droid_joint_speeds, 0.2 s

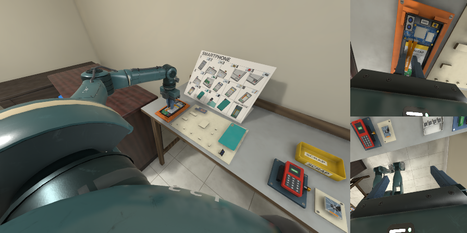R joints 113 77 -81 119 -69 114 -133, 330 -340 259, 0 0 -100, 0 -100 0, 110. L joints 75 66 -81 79 85 -83 14, 487 452 25, 1 -1 -100, 1 -100 1, 16. Torso joints 351. Base. Camera 91 56 460, 54 49 -68, 67 -74 0

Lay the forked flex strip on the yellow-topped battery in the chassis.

[0.00, 0.00, 0.00, 0.00, 0.00, 0.00, 0.00, 0.00, 0.00, 0.00, 0.00, 0.00, 0.00, 0.00, 0.00, 0.85, 0.000, 0.000, 0.000, 0.00]
